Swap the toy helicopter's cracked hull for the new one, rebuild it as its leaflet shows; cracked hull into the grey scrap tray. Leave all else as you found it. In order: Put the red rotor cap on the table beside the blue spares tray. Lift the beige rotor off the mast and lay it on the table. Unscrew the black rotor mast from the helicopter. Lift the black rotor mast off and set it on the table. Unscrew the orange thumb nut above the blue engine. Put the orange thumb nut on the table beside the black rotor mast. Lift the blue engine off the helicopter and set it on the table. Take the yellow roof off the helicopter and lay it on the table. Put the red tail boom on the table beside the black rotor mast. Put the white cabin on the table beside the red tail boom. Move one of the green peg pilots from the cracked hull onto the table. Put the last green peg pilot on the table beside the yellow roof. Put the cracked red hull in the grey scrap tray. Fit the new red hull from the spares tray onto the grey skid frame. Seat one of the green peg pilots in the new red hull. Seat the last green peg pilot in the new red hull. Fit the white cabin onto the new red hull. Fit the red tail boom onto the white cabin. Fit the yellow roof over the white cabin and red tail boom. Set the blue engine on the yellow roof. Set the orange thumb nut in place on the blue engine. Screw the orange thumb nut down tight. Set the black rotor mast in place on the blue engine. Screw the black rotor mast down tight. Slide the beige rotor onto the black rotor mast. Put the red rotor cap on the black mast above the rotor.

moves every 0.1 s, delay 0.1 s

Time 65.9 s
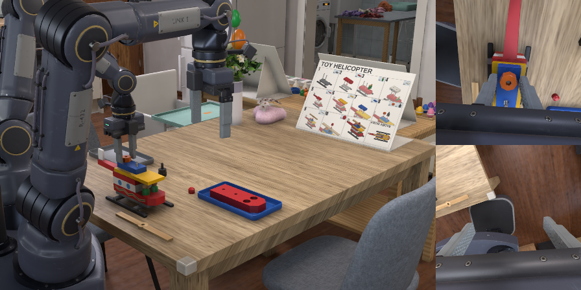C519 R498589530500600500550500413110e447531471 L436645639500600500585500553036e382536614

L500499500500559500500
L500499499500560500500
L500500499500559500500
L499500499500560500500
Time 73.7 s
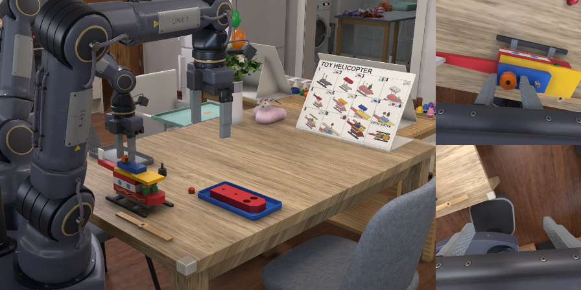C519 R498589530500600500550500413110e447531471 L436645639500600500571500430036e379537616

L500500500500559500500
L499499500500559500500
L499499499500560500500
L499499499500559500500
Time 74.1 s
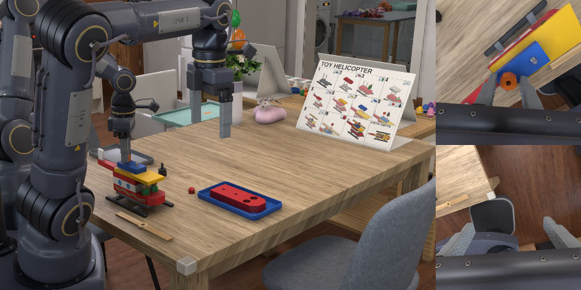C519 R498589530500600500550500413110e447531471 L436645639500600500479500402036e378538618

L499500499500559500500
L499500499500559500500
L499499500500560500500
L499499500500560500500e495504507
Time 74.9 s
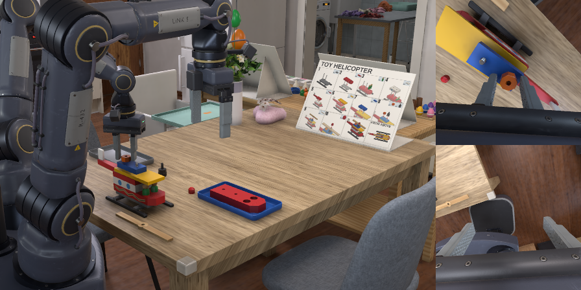C519 R498589530500600500550500413110e447531471 L436645639500600500409500541036e374540623

L500499500500559500500
L500500500500555500479
L499500499500537500500
L499499499500516500500
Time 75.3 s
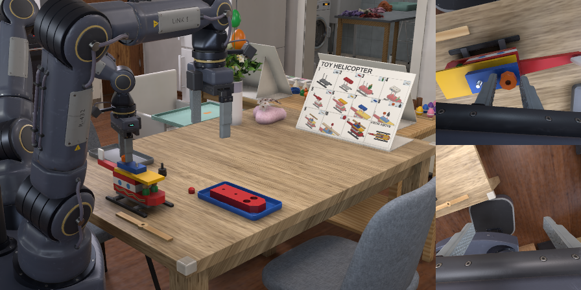C519 R498589530500600500550500413110e447531471 L436645639500600500462500593036e373542625

hold
hold
hold
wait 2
L499500499500477500500
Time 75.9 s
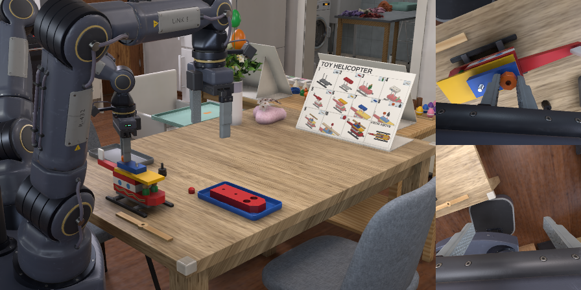C519 R498589530500600500550500413110e447531471 L436645639500600500465500594025e373542625

L499500499500453499500
L499499499500445499500
L499499499500444500500
L500500499500444500500
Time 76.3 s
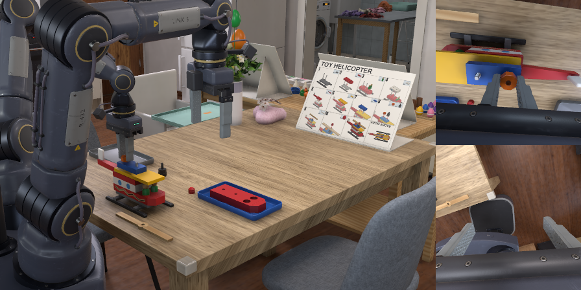C519 R498589530500600500550500413110e447531471 L436645639500600500415500553025e375540622

L500499499500445500500
L499499499500444500500
L499500499500443500500
L499500499501443500500e502499498
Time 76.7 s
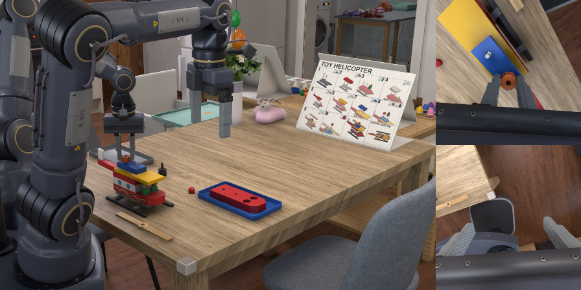C519 R498589530500600500550500413110e447531471 L436645639500600500401500484025e376539621

L500500499501443500500
L500500499500445500500
L500500499500445500500
L500499499500444500500
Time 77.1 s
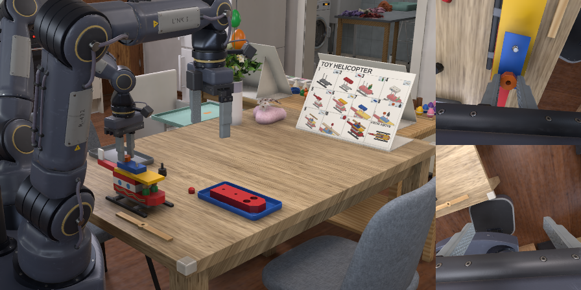C519 R498589530500600500550500413110e447531471 L436645639500600500456500410025e377538619

L500499499501443500500
L500499499501445500500
L499499499500445500500
L499499500500445500500
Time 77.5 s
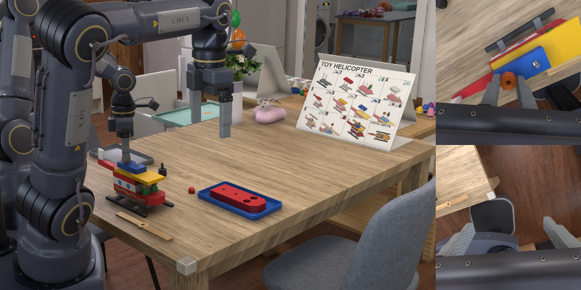C519 R498589530500600500550500413110e447531471 L436645639500600500528500404025e378537618

L499499500501443500500
L499500500501444500500
L499500500500445500500
L499500500500444500500
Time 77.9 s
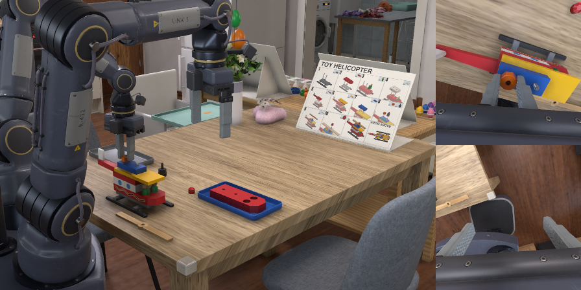C519 R498589530500600500550500413110e447531471 L436645639500600500594500465025e380536615

L499500500500443500500
L499500500500444500500
L499500499500444500500
L499500499500444500500
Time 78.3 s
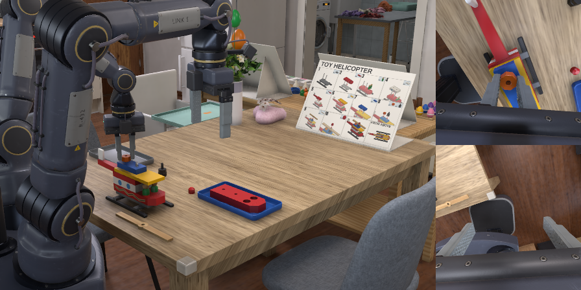C519 R498589530500600500550500413110e447531471 L436645639500600500593500538025e381535614

L499500499500444500500
L499500499500444500500e503500499
L499500499500445500500
L499499500500443500500
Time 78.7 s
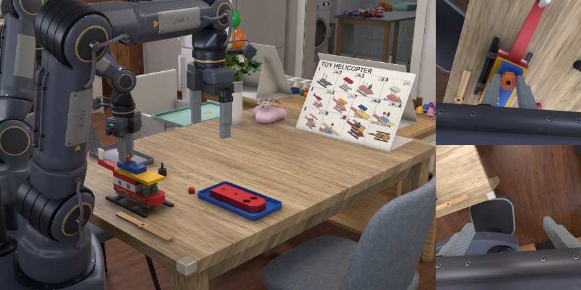C519 R498589530500600500550500413110e447531471 L436645639500600500534500594025e382535612

L499500499500447500500
L499500499500460500500e515496486
L499500499499476500500e523494478
L499500499500483500500e524495477
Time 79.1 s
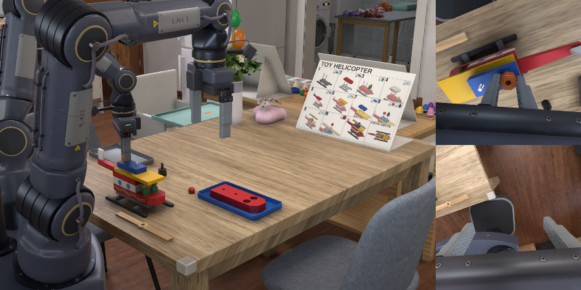C519 R498589530500600500550500413110e447531471 L436645639500600500458500591025e388533606

L499500499500485500500e524497478
L499500499500485500500e524499478
L499500499500484500500e524500479
L499500499500485500500e523501480
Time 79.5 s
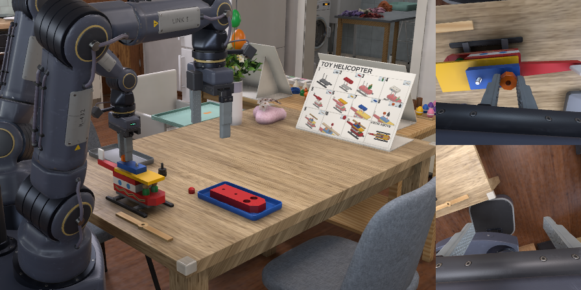C519 R498589530500600500550500413110e447531471 L436645639500600500437500578025e398532597

L499498500500491500500
L499496500e507501492
hold
hold
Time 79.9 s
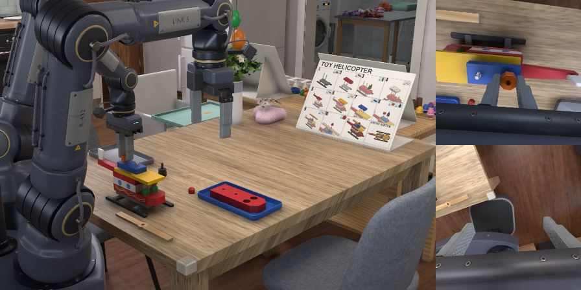C519 R498589530500600500550500413110e447531471 L436644639500600500429500570025e401532592

hold
L500492502500504500500e500500496
L501486505500508500500e501500494
L503490512500508500500e509503498
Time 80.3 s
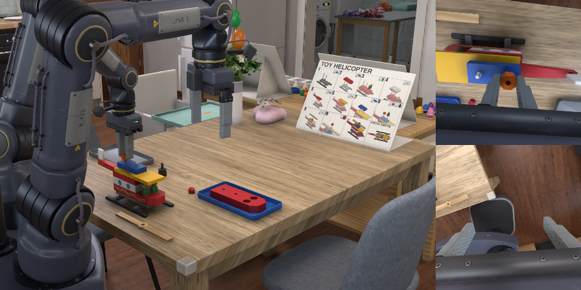C519 R498589530500600500550500413110e447531471 L436642639500600500431500572025e401532592

L505499518500509500500e517506505
L504503518500518500500e512506512
L503504516500527500500
L503506517500528499500
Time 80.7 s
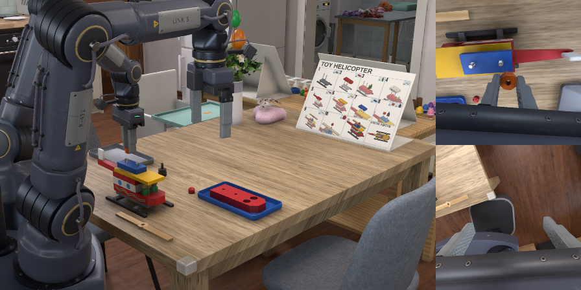C519 R498589530500600500550500413110e447531471 L438641647499600500450500587025e406534595

L505508522500526499500
L509512533501532500500e509514532
L512516543501541500500
L512518548500544499500
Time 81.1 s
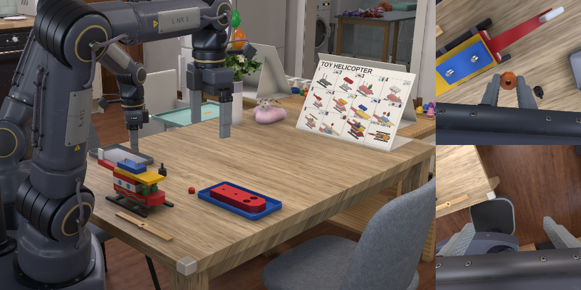C519 R498589530500600500550500413110e446531471 L441646659499600500495500600025e410540609

L511517546500543499500
L509513537500536499500
L507510527501531499500
L506508522501534499500
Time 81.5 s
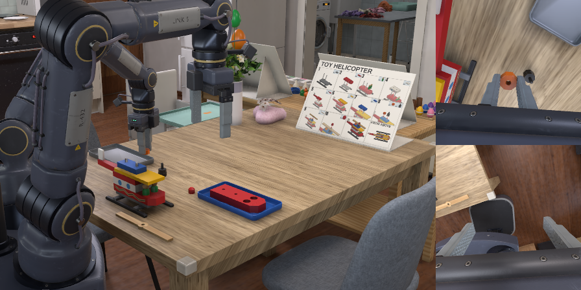C519 R498589530500600500550500413110e446531471 L446652675500600499546501589025e413548620

L505509521500540500500
L504509519500536500500
L505511518501530500500
L506519523501526500500
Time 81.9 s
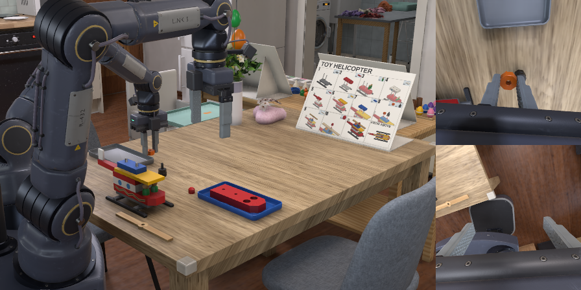C519 R498589530500600500550500413110e446531471 L448657686500600500587500549025e413557631

L507528527500524500500
L505531521500520500500
L502526511501516499500
L501515504501510499500
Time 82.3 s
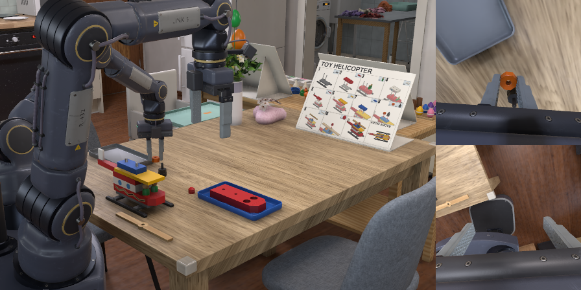C519 R498589531500600500550500413110e446531471 L451667695499600499598501520025e416567638

hold
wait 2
L499499499
L499500499
L499504499
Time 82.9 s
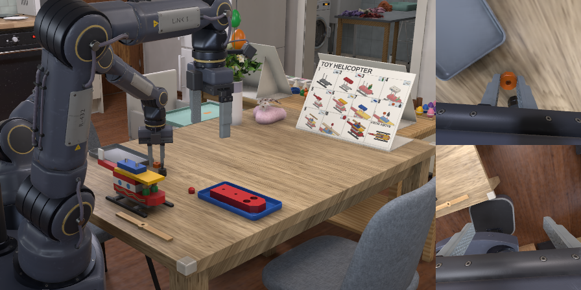C519 R498589530500600500550500413110e446531471 L451671696500600500599500511025e416570640

L499508499500500500513
L500507499
L500503500
hold
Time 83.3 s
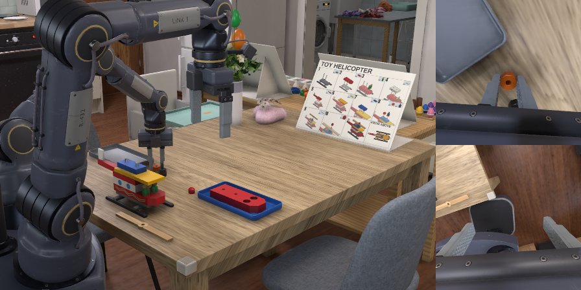C519 R498589530500600500550500413110e446531471 L451674696500600500599500511025e416571641

hold
hold
hold
hold
L499492499
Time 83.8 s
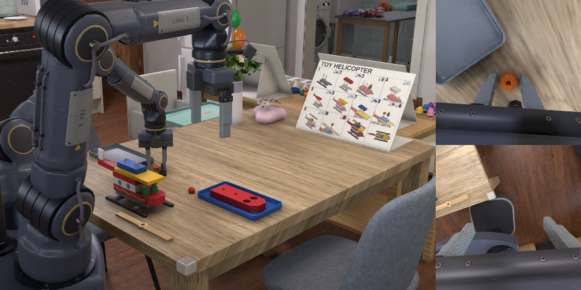C519 R498589530500600500550500413110e446531471 L451674696500600500599500511038e417572641

L499484497500502500500
L498470491500512500500
L497461483500521500500
L495464476500522500500
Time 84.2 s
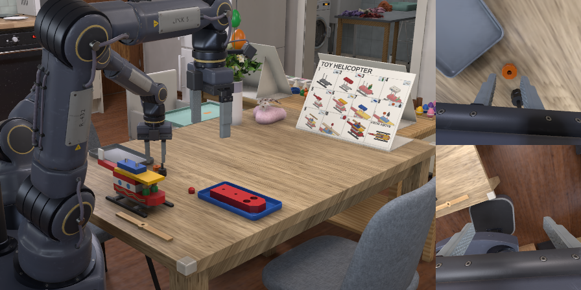C519 R498589531500600500550500413110e446531471 L451665694500600500600500499038e415567639

L495473472500520500517
L496484477500523500500
L497490483499529501500
L497492484499535501500
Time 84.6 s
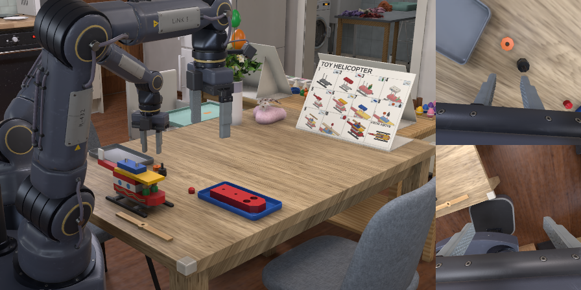C519 R498589530500600500550500413110e446531471 L449655683500600501594500465038e407555632

L496491481500540500500
L495490478500536500500
L494489474500531500500
L493486464500535500500
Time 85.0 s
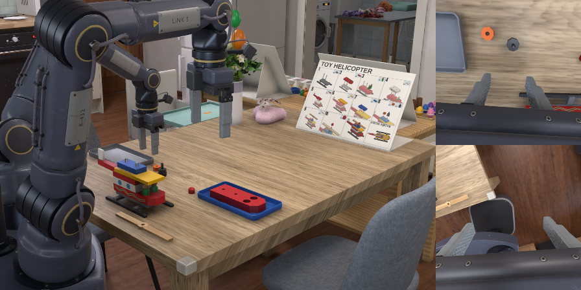C519 R498589530500600500550500413110e446531471 L447651673500600500557500418055e400548629

L492482455500542500500
L491480449500547500500
L491481451500546500500
L492483457499540501500
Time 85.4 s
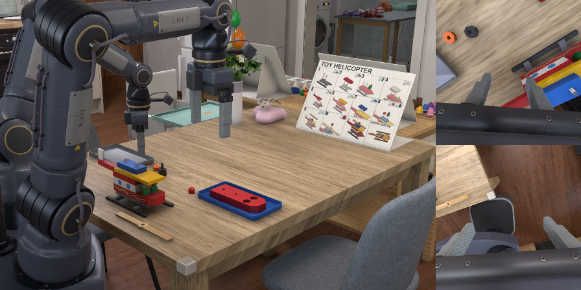C519 R498589530500600500550500413110e447531471 L444643653501600501495501400055e388539620

L494486466499533501500
L496491478499530500500
L497495486500529500500
L497496487500523500500
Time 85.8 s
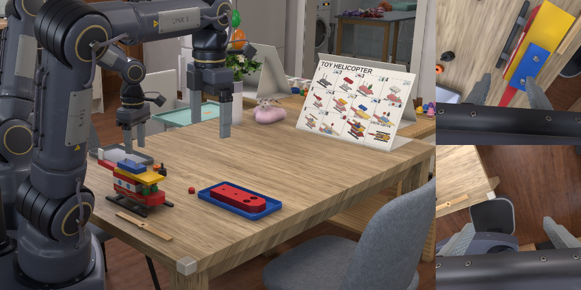C519 R498589530500600500550500413110e447531471 L442639643500600500453500412055e383537617

L496496485500517500500
L496499482500514500500
L496504481500511500500
L497504488
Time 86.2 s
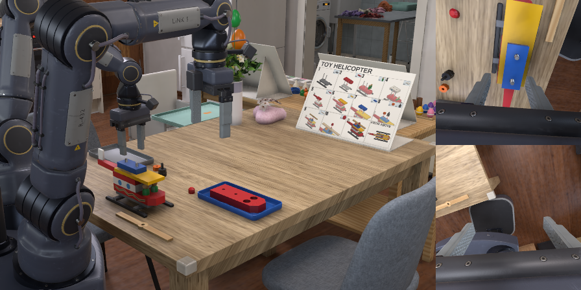C519 R498589530500600500550500413110e447531471 L440639635500600500431500428055e380535614

hold
L500499499499500500500
hold
hold
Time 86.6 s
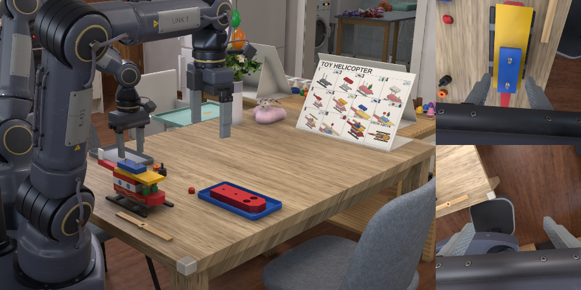C519 R498589530500600500550500413110e447531471 L440640634500600500430500429055e380536615

L499509500
L499519500
L499522499
L499520499501501500472
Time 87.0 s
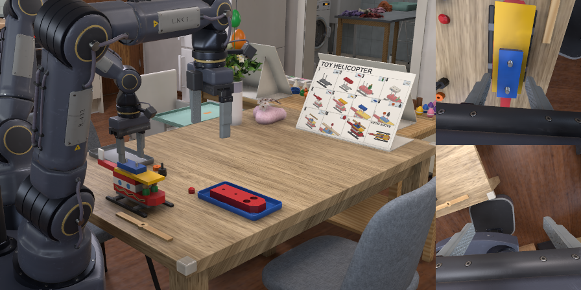C519 R498589530500600500550500413110e447531471 L440646634500600499430500429055e383537617

L499512499
L499505499500500500500
hold
hold
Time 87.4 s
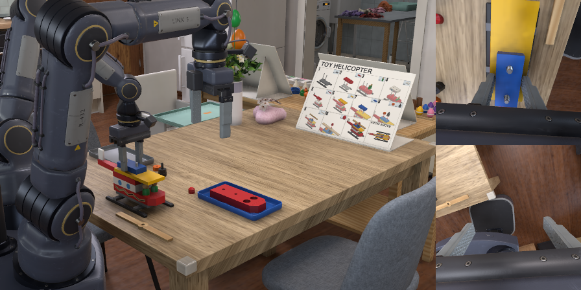C519 R498589530500600500550500413110e447531471 L440650634500600500430500429037e385538618

hold
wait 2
L500493500
L500486499
L499480499
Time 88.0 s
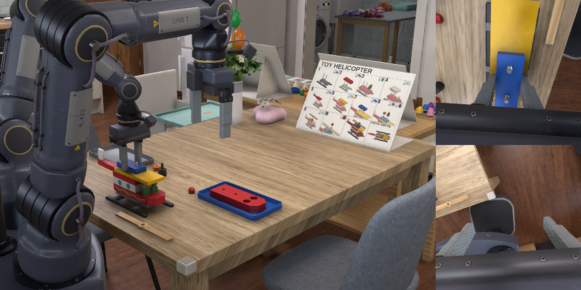C519 R498589530500600500550500413110e447531471 L440648634500600500430500429037e383537617

L500478500
L505483506
L512491513
L521504521
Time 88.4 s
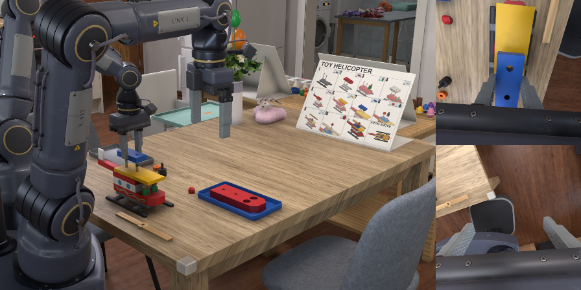C519 R498589530500600500550500413110e447531471 L441641635500600500430500429037e381536615

L529513529
L532518533
L532518533
L532519534
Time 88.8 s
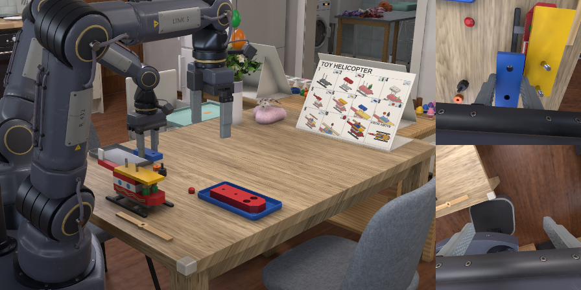C519 R498589530500600500550500413110e446531471 L455646649499600499430499429037e397545626

L532519533
L532521533
L531523532
L527529529
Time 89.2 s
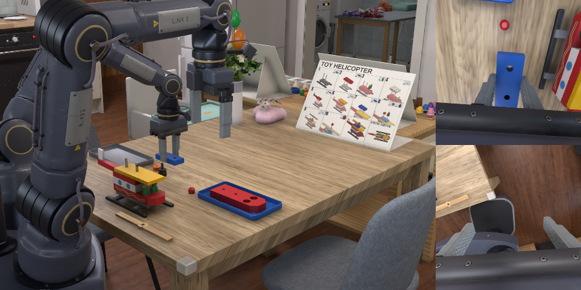C519 R498589530500600500550500413110e446531471 L467654661499600499430499429037e407555633

L523533524
L515531516
L507525508
L501514502
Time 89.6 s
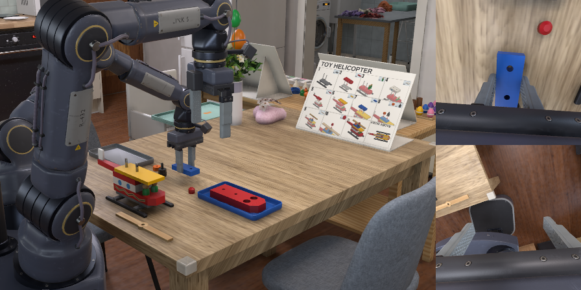C519 R498589530500600500550500413110e446531471 L477668672499600499430499429037e418570639

L500504500
hold
hold
L499505499
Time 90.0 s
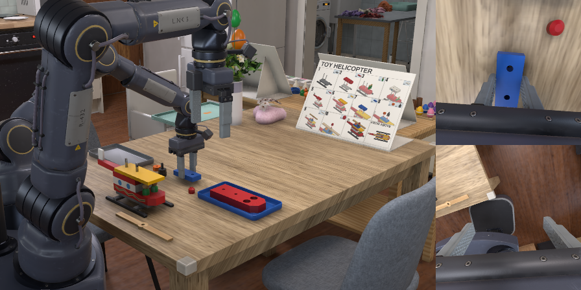C519 R498589530500600500550500413110e446531471 L478671673500600500430500429037e419572639

L499509499500500500518
L499507500
L500502500
hold
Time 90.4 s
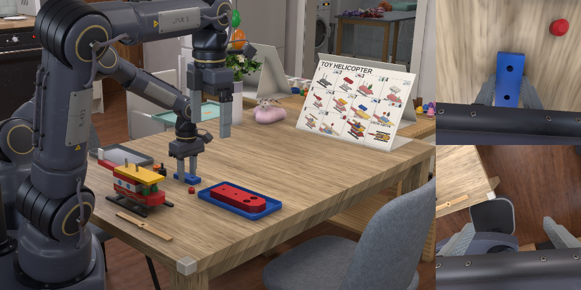C519 R498589530500600500550500413110e446531471 L478674673500600500430500429039e420574640

hold
hold
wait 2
L499492499
L499482498
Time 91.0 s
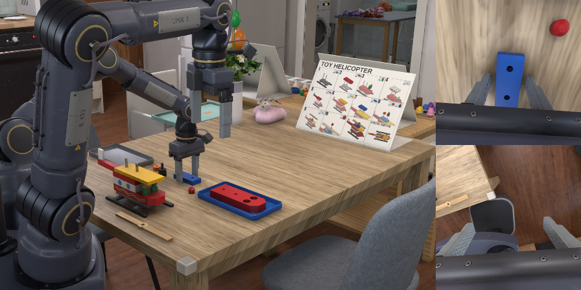C519 R498589530500600500550500413110e446531471 L478673673500600500430500429055e419573640

L496469494
L490461488500500500522
L483459479
L477464471
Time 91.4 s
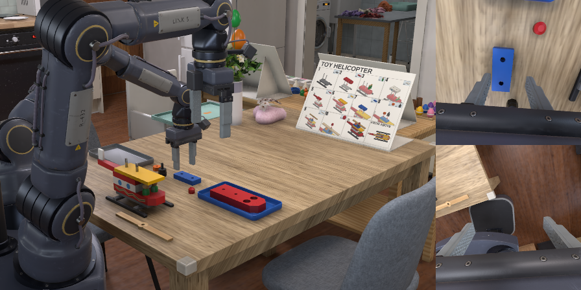C519 R498589530500600500550500413110e446531471 L474659668500600500430500429055e413562635

L474469466
L472474464
L471476463
L471477463
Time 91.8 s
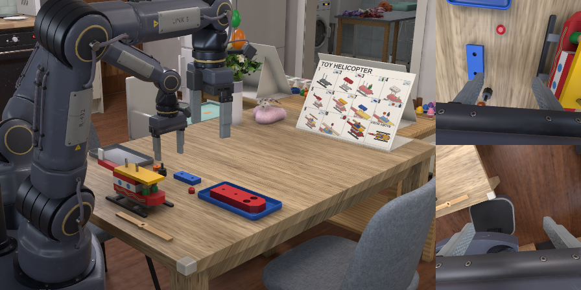C519 R498589530500600500550500413110e446531471 L464648654500600500430500429077e404550629

L471478463
L470478462
L472481464
L475488467
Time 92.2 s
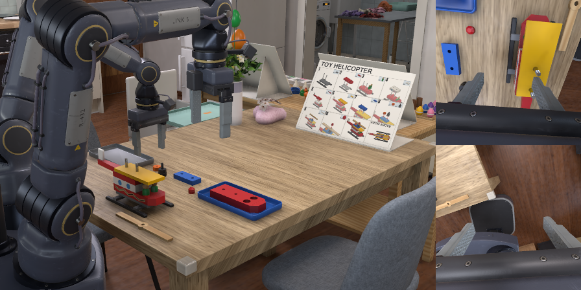C519 R498589530500600500550500413110e447531471 L450638637500600500430501429077e386537617

L482501476
L489510486
L495509494
hold
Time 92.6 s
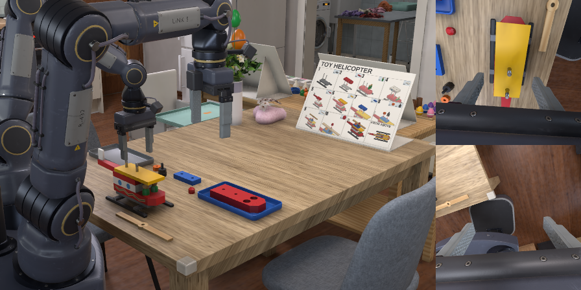C519 R498589530500600500550500413110e447531471 L445640630500600500430500429077e383536615

hold
hold
L499512500
L499524500
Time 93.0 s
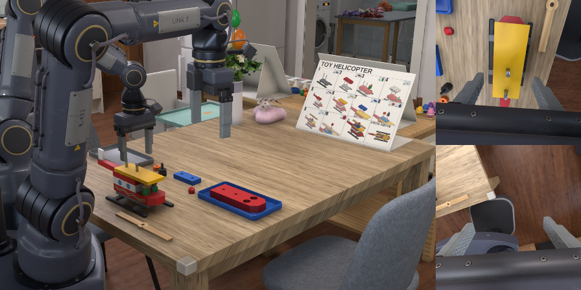C519 R498589530500600500550500413110e447531471 L445640630500600500430500429077e383536615

L499528500
L499525500500500500472
L499516500
L499506500
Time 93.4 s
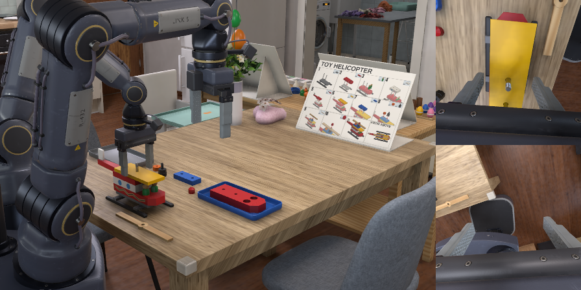C519 R498589530500600500550500413110e447531471 L445652630499600500430499429074e390539619

hold
hold
hold
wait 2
L500491499
